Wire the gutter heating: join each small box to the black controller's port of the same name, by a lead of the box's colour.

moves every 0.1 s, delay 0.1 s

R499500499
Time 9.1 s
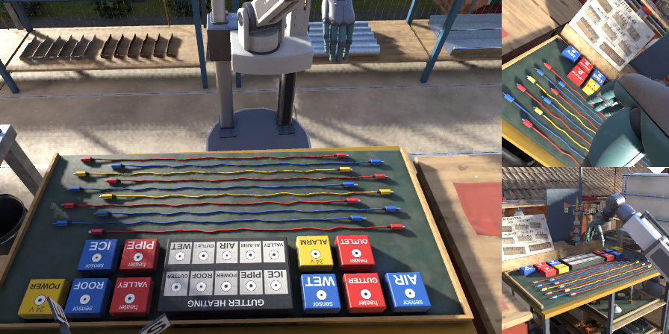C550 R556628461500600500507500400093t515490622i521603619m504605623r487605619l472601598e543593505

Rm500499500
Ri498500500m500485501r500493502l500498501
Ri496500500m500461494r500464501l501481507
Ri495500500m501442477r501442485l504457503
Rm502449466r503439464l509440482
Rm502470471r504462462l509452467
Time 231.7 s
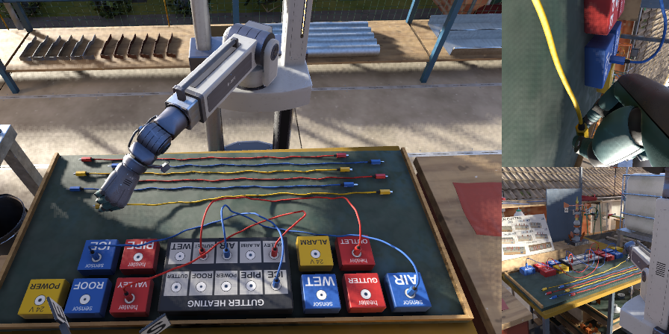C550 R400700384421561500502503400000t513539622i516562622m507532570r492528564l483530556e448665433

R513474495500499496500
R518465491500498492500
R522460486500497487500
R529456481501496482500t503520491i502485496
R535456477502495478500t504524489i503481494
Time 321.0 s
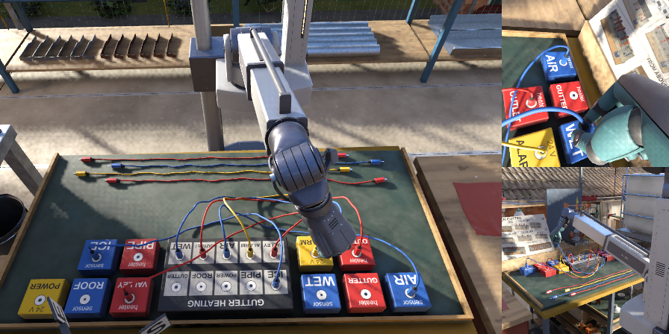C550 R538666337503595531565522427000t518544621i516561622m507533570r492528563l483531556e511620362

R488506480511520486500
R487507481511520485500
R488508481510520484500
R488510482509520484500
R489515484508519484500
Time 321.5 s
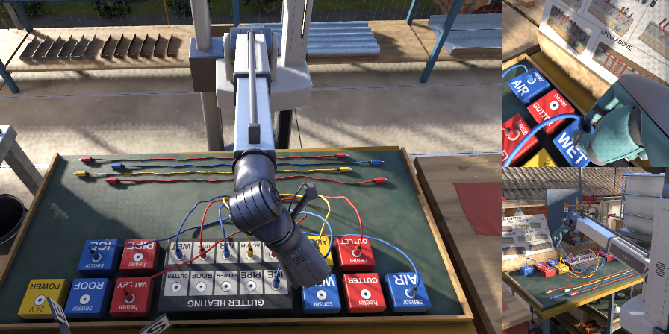C550 R533670327542580542541525412000t517544621i516561622m507533570r492528563l483531556e496631353

R492525489505513488500
R495534494502507493500
R498530498t501517491i502488496
R499521500500501500500t502520489i503484495
R500511500t501519490i502486496
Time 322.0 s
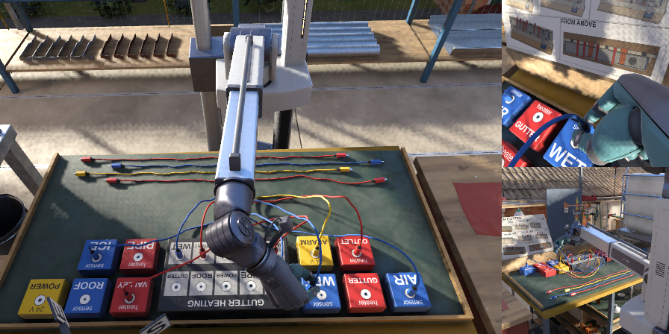C550 R531684322561569538529526408000t517545621i516561622m507533570r492528563l483531556e490647353

Rt501514493i501491498
hold
R499500500
hold
hold
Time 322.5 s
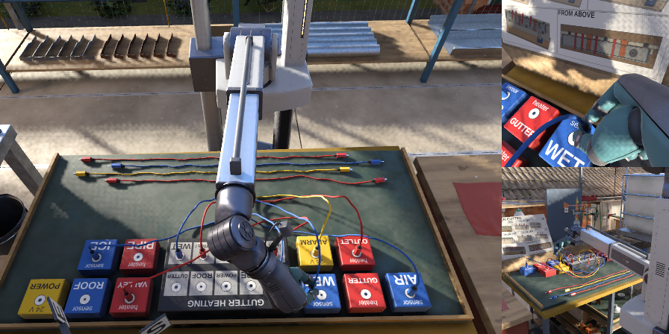C550 R531685322561570538529526408000t516545621i516561622m507533570r492528563l483531556e490648353

hold
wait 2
R509502503502500499500
R518504506503500498500
R519506505503500498500
R514507503503500498500
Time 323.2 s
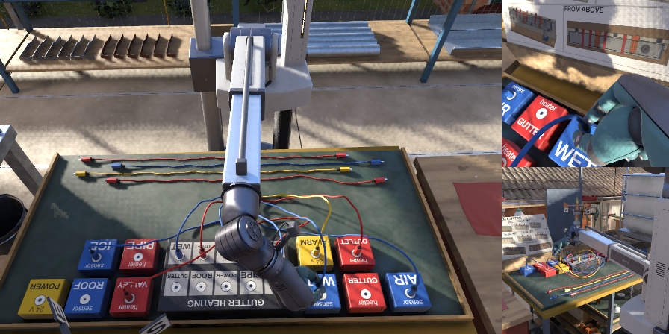C550 R537687324562567540529528409000t516545621i516561622m507533570r492528563l483531556e495650354

R507507502503500498500
R501505501501500499500
R499504500
R499504500
R499505500
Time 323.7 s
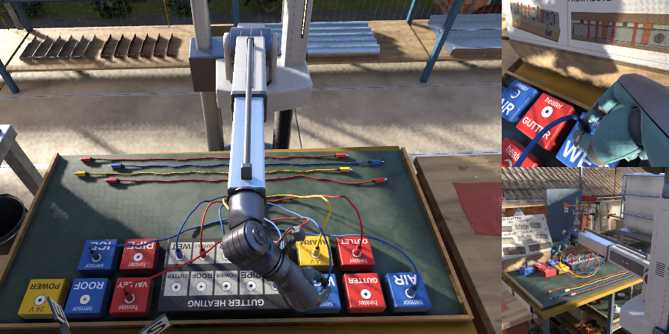C550 R539690325563565542530530409000t516545621i516561622m507533570r492528563l483531556e496653354

R499505500
hold
hold
hold
R500502499t500512495i501492498
R500504498t500510496i501495499
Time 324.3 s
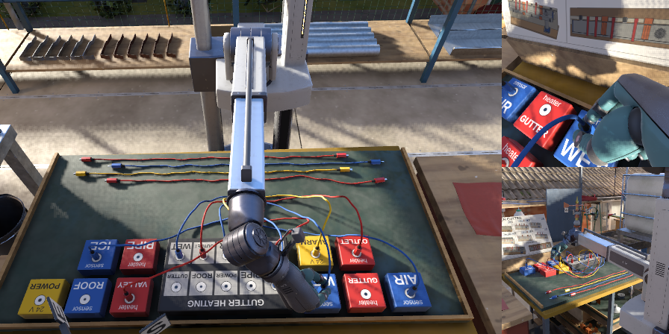C550 R539692325563565542530530409000t516544621i516561622m507533570r492528563l483531556e496654354

R500504499499499502500t500508496i501496499
R500503500498498505500t499510496
R501503500495496512500t499511495i500495499
R502502500493495518500t499512495i501493498
R502499500492494521500i501493498
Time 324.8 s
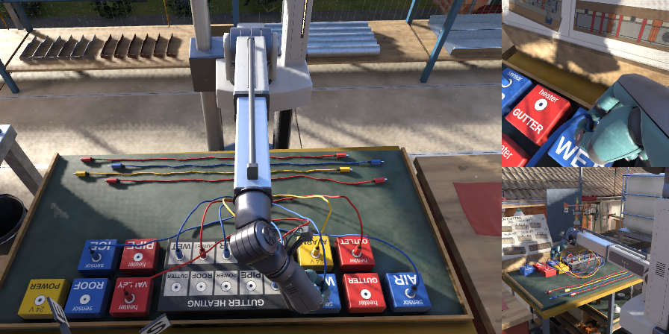C550 R539693325549578540530528409000t516548619i516560622m506533570r492528563l483531556e502650355

R502498500491493522500t500503499i500499499
R502499501491493522500t500504500i500498500m501500500l501500502
R503499501492494520500t500505499i500496500
R501499501495497512500t499496502i499507501m500503516r500503514l499501515
R500500500498499504500t499500502i499504501
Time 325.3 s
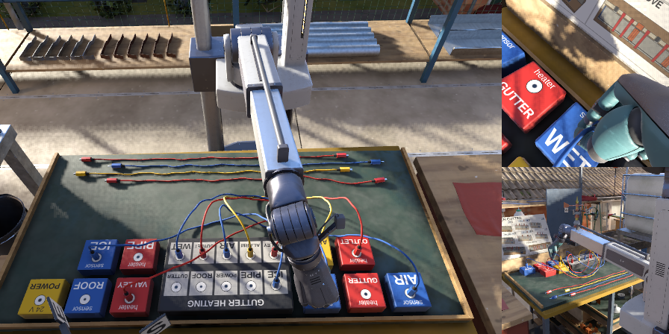C550 R539694325515594531530525408000t516547621i516561622m507534573r492529567l483531559e516643359

Ri500499500
R499500500t498503500
Ri500495499
Ri500495499
Ri501496499
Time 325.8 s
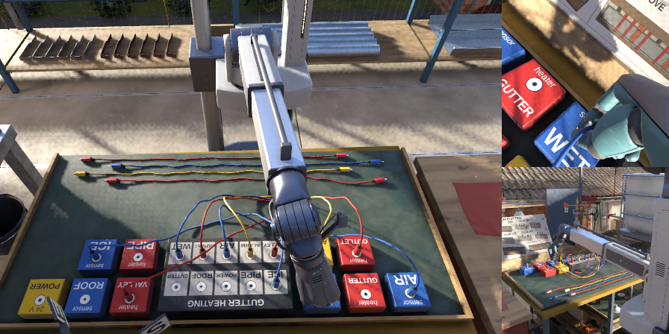C550 R539694325514594530530525408000t518545623i516559622m506535581r492531578l482532570e517643359

hold
Ri500497499
Ri500499500m500501505
Ri499505501
Rt497501499i499504501
